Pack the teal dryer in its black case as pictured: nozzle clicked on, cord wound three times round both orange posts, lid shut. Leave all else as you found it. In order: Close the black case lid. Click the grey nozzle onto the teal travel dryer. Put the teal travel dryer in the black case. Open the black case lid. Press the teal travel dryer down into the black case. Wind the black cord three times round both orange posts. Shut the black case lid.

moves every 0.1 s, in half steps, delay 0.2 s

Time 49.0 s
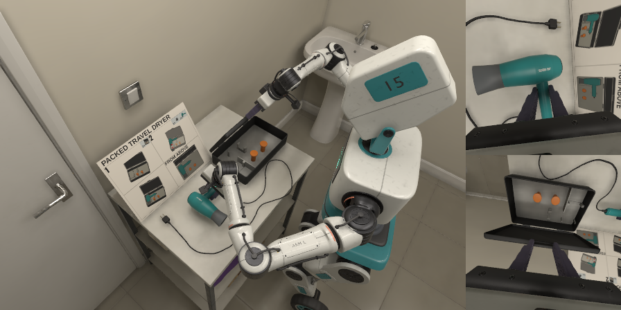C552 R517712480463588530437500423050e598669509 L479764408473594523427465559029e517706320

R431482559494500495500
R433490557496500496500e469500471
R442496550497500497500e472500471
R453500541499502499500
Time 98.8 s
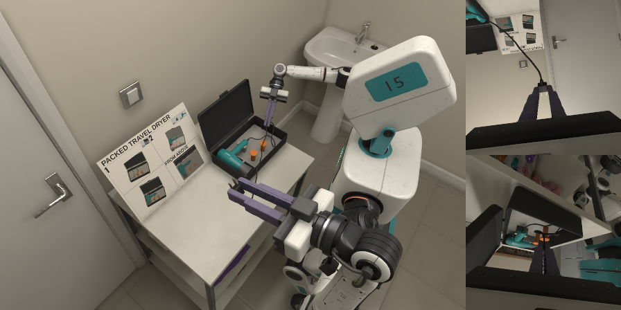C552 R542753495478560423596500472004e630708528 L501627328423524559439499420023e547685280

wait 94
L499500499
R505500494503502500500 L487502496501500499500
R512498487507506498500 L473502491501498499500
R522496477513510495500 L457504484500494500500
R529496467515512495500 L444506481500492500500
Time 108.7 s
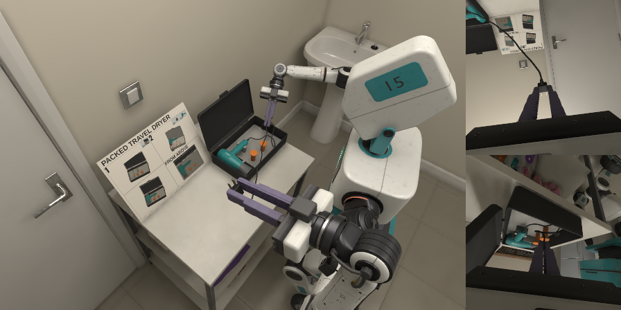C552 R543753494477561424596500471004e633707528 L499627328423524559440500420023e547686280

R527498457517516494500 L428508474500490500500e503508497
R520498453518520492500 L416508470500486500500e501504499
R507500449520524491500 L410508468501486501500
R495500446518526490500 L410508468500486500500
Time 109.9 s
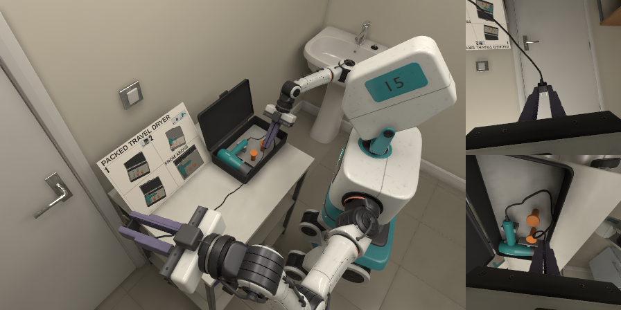C552 R535754458468587461578500437004e619698526 L443633309411525537462501408023e537683288

R448504435506508497500e415480459 L421506473501488501500e480474530
R448502432503506497500 L433504475500488500500
R450502434501504499500 L446502482499490501500
R450500434503504500500 L460500487
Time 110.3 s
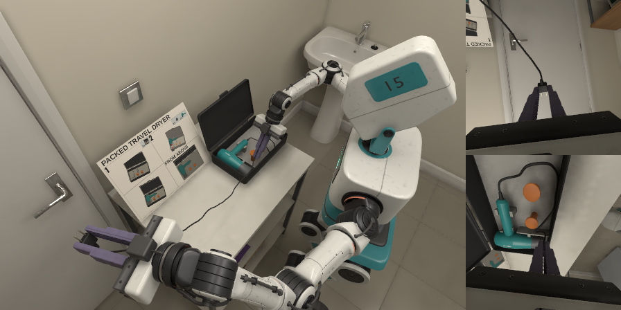C552 R525755445469589466574500433004e600695517 L428635303408525530469501405023e532678295

R450502434503506500500 L477498492501496501500
R451504435501506499500 L490498496
R454510441501506499500e449496444
R457514443503506500500e453498442
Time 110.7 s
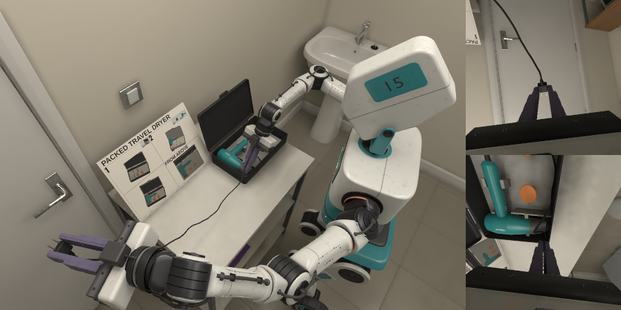C552 R514755431470590469572500430004e585694504 L420635301407524526473501404023e531675299

R459516445503506500500e457502441
R459518448501504499500e461506439 L500500500
R463520455503504497500e468508443
R468520461e473506447
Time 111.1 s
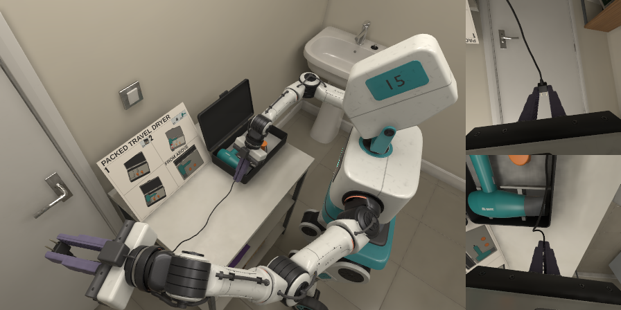C552 R504759417470591472569500427004e575694490 L420636300407524526473501404023e531675299

R473520467503502500500e476506450
R478520471503500497500
R484516479
R490510488
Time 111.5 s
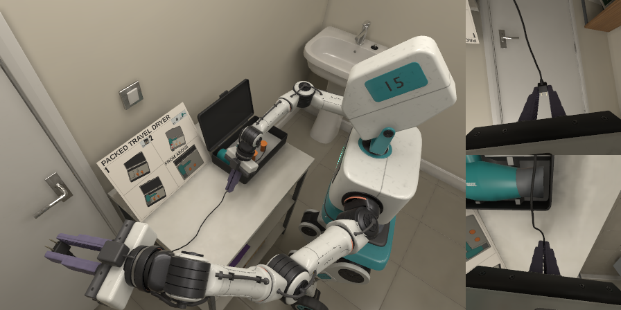C552 R498763410472592475568501426004e570696479 L420635301407524526473501404023e531675300

R494504495
hold
hold
R500500500
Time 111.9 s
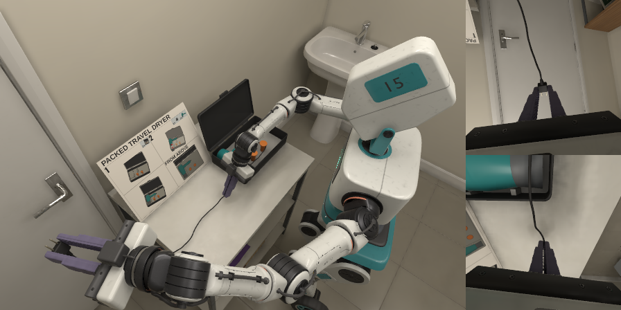C552 R496765408472593475568500427004e569697477 L420635301407524526473501404023e531675300

hold
hold
hold
hold
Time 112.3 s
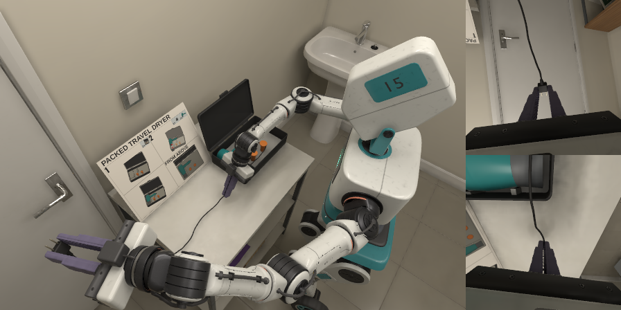C552 R496765408472593475568500427004e569697477 L420635301407524526473501404023e531675300

hold
R492494509500506500500
R482488519499514501500
R471480533499524504500
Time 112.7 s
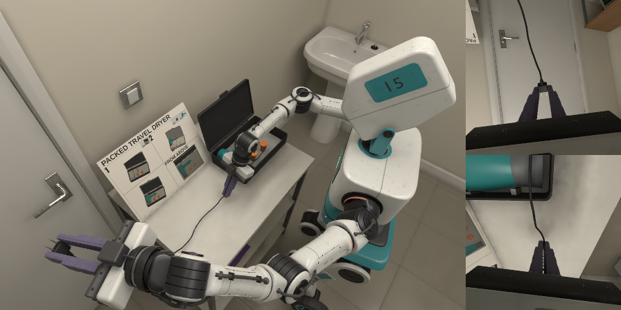C552 R496765408472593475567500426004e569697477 L420635301407524526473501404023e531675300

R465474546499534504500
R466476551497538503500
R473480549497538503500
R480482550499538504500
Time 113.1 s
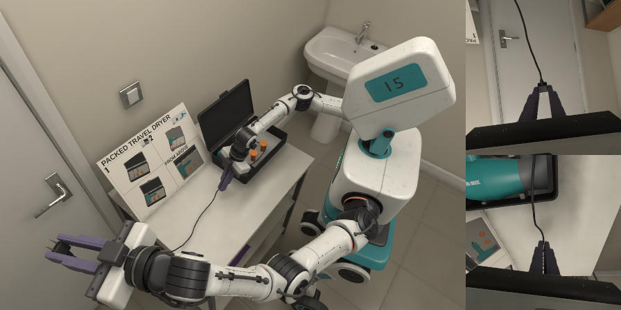C552 R490760416465592480551500414004e570694479 L420635301407524526473501404023e531675300

R486486550500538506500e506478514
R490488548500538503500e507480512
R493488548500538503500e504480507
R502492548500538500500
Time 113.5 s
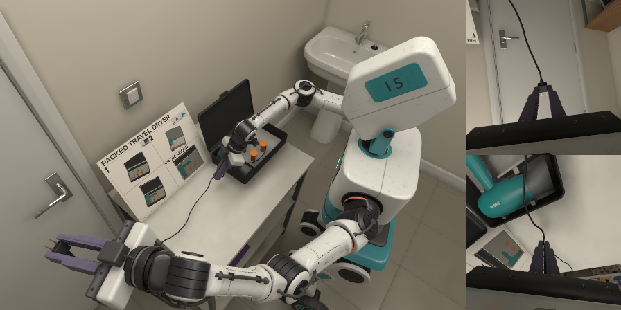C552 R486757427458590490524501403004e571691482 L420635301407524526473501404023e531675299

R513494545500538500500
R523496543499538499500
R525498543500538497500
R528500543500538497500
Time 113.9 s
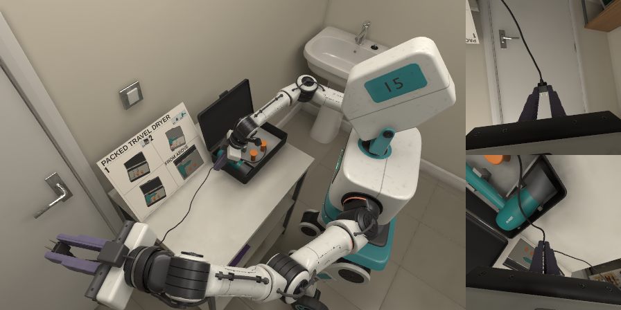C552 R488755438457590503492500400004e573687485 L420635301407524526473501404023e531675300

R531500543500538497500
R531500543500538497500
R530500541500538497500e506486508
R534502540500538497500
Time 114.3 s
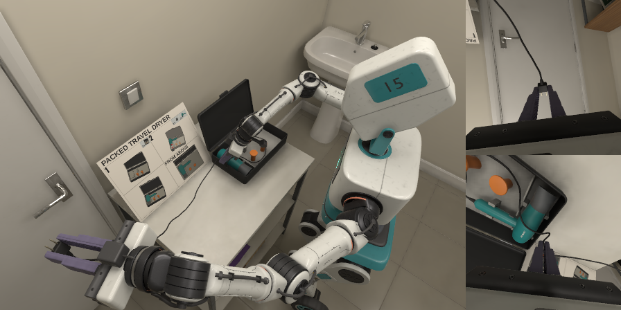C552 R494755447461591515464500407004e575685488 L420635301407524526473501404023e531675300

R537504537498538496500
R538508536498538496500
R539508534498538496500
R541510533500538497500
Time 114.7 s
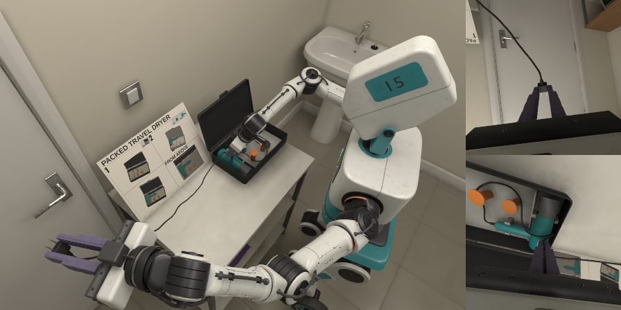C552 R502756456469592524438500421004e577684491 L420635301407524526473501404023e531675299

R541510530499536499500
R530508523499528499500e507496510
R520504516499518499500
R510500507500510497500
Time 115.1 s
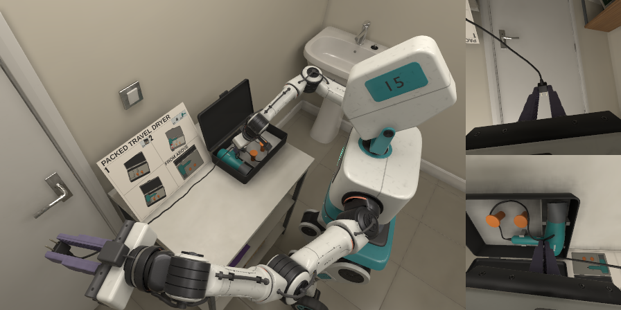C552 R509757462476592530421500438004e579684493 L420635301407524526473501404023e531675299

R503500503
hold
hold
hold
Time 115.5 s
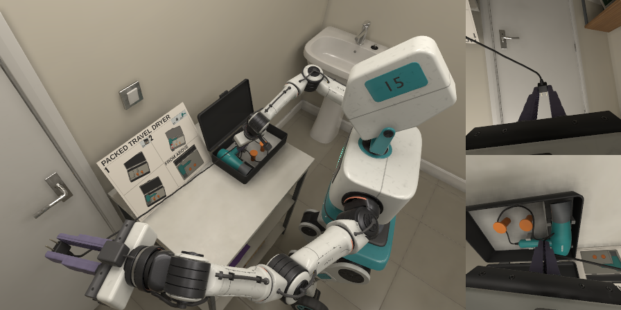C552 R511757463479593531418501443004e579683493 L420635301407524526473501404023e531675299

hold
hold
hold
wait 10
R503510503500498500500 L510492515497502500500
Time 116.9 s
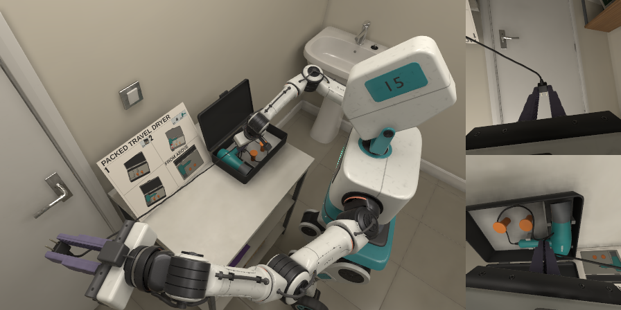C552 R511757463479593531418501443004e579684493 L420635301407524526473501404023e531675299

R506520503 L522484529497506500500
R509534505499494499500 L525482535499506501500
R510544507496492499500 L524484530499506501500
R511546505493490496500 L522486532500506500500
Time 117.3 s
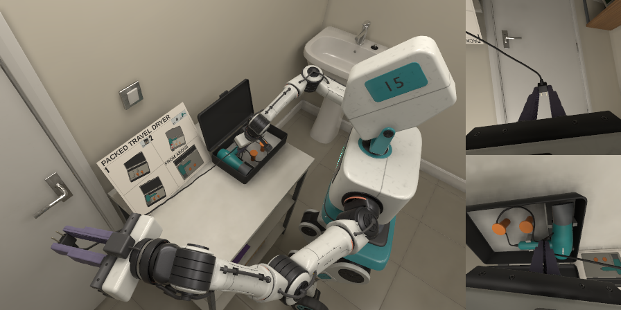C552 R512763464478593530420500440004e579686495 L424632306407524529470499405023e531675298

R511542505491486492500 L524482533500508500500
R510534504487482488500 L525482535500508500500
R507528501482480484500 L527480539500508500500
R511518505481480479500e509514514 L530478541500508500500
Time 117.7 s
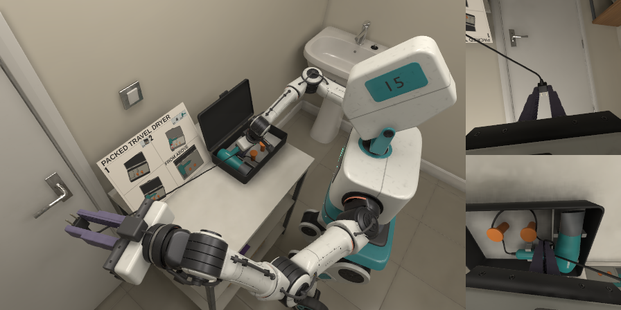C552 R514771464482596519428500431004e582691500 L429629314409525534465500406023e531676298

R516512509479480478500e513508515 L533474547499508501500
R520504519482484484500 L534476548500510500500e502492504
R525500529490490488500 L536474553500510500500
R531496537496496493500 L537474551500510500500
